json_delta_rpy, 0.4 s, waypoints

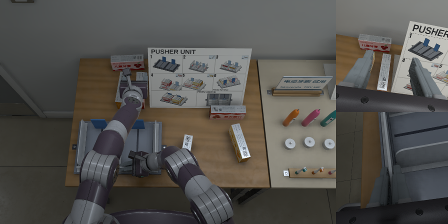R 331 179 862, -5 78 -62, 100 7 1, 9. L 622 136 1119, 82 6 -56, 6 -100 -1, 62. Base. Camera 21 -25 2254, 38 3 -92, 7 -100 0

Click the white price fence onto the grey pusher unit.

{"right": {"position": {"x": -1.3, "y": -1.0, "z": -13.1}, "rotation": {"roll": -0.5, "pitch": 0.4, "yaw": 0.0}, "grip": 0.00}, "left": {"position": {"x": 0.6, "y": 0.2, "z": 0.0}, "rotation": {"roll": 0.0, "pitch": 0.1, "yaw": 0.0}}, "base": {"forward": 0.1, "left": 0.0, "turn_left": 0.0}}
